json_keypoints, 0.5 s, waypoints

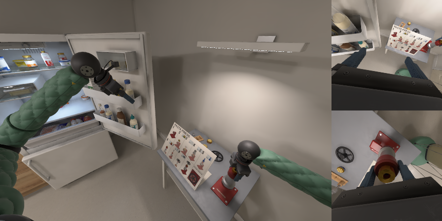R 562 -303 1033, 0 0 -100, -100 -6 0, 59. L 618 321 1437, 52 -28 -81, -56 -82 -8, 110. Base. Camera 150 17 1684, 83 16 -54, 19 -98 0
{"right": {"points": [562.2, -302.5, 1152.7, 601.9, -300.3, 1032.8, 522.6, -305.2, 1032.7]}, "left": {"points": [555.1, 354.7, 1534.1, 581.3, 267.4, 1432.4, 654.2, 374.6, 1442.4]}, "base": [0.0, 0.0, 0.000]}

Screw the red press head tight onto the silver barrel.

{"right": {"points": [561.7, -302.3, 1153.1, 606.8, -305.0, 1033.1, 516.5, -300.1, 1033.1]}, "left": {"points": [555.7, 354.8, 1534.4, 581.1, 267.2, 1432.8, 654.2, 374.3, 1442.1]}, "base": [-0.2, -0.1, -0.001]}
